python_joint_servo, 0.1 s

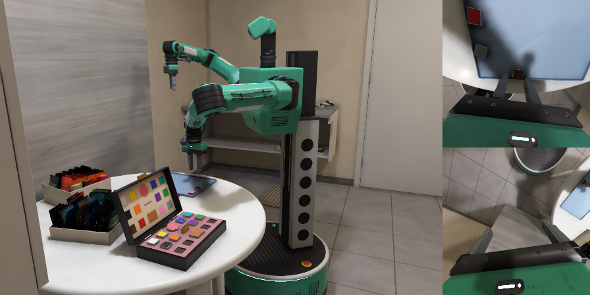R joints 139 63 -117 114 -64 98 -132, 468 -340 1106, 0 0 -100, 0 100 0, 110. L joints 93 29 -115 122 -101 69 135, 430 86 777, 0 0 -100, 66 -75 0, 36. Torso joints 551. Base. Camera 666 1563 1258, -23 -94 -25, -97 24 -1
right.servo_j([2.432, 1.098, -2.039, 1.992, -1.108, 1.711, -2.305])
right.gripper.move(0.110)
left.servo_j([1.625, 0.514, -2.000, 2.121, -1.755, 1.207, 2.350])
left.gripper.move(0.036)
torso.move(0.551)
base.move(0.000, 0.000, 0.000)

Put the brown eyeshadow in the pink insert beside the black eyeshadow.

left.servo_j([1.592, 0.507, -2.015, 2.095, -1.787, 1.191, 2.345])
